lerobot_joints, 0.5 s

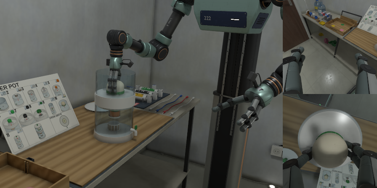R joints 8 21 101 22 -109 -29, 452 -340 259, 0 0 -100, 84 54 0, 74, tips 0 -46 145, 12 45 146, -12 45 146. L joints -4 34 101 64 -45 51, 565 295 317, 71 -44 -55, -54 -84 -2, 126, tips 0 75 145, 12 -74 147, -12 -74 147. Torso joints 924. Base. Camera 1351 649 597, -71 -65 -27, -68 73 5
{"right_j1.pos": 8.4, "right_j2.pos": 20.7, "right_j3.pos": 101.0, "right_j4.pos": 21.6, "right_j5.pos": -108.7, "right_j6.pos": -28.9, "right_grip.pos": 59, "right_thumb_x.pos": 0.0, "right_thumb_y.pos": -46.3, "right_thumb_z.pos": 145.2, "right_index_x.pos": 11.5, "right_index_y.pos": 44.7, "right_index_z.pos": 146.3, "right_middle_x.pos": -11.5, "right_middle_y.pos": 44.9, "right_middle_z.pos": 146.4, "left_j1.pos": -4.4, "left_j2.pos": 33.6, "left_j3.pos": 101.3, "left_j4.pos": 64.3, "left_j5.pos": -45.1, "left_j6.pos": 51.3, "left_grip.pos": 100, "left_thumb_x.pos": 0.0, "left_thumb_y.pos": 75.1, "left_thumb_z.pos": 145.4, "left_index_x.pos": 11.5, "left_index_y.pos": -74.1, "left_index_z.pos": 146.5, "left_middle_x.pos": -11.5, "left_middle_y.pos": -74.1, "left_middle_z.pos": 146.5, "t1.pos": 924.4, "forward.pos": 0.0, "left.pos": 0.0, "turn_left.pos": 0.0}

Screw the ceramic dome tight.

{"right_j1.pos": 8.3, "right_j2.pos": 20.8, "right_j3.pos": 100.9, "right_j4.pos": 21.8, "right_j5.pos": -108.6, "right_j6.pos": 35.8, "right_grip.pos": 47, "right_thumb_x.pos": 0.0, "right_thumb_y.pos": -13.7, "right_thumb_z.pos": 138.4, "right_index_x.pos": 11.5, "right_index_y.pos": 17.8, "right_index_z.pos": 142.4, "right_middle_x.pos": -11.5, "right_middle_y.pos": 18.0, "right_middle_z.pos": 142.4, "left_j1.pos": -4.3, "left_j2.pos": 33.6, "left_j3.pos": 101.3, "left_j4.pos": 64.2, "left_j5.pos": -45.1, "left_j6.pos": 51.3, "left_grip.pos": 100, "left_thumb_x.pos": 0.0, "left_thumb_y.pos": 75.2, "left_thumb_z.pos": 145.4, "left_index_x.pos": 11.5, "left_index_y.pos": -74.1, "left_index_z.pos": 146.5, "left_middle_x.pos": -11.5, "left_middle_y.pos": -74.1, "left_middle_z.pos": 146.5, "t1.pos": 924.2, "forward.pos": 0.0, "left.pos": 0.0, "turn_left.pos": 0.0}
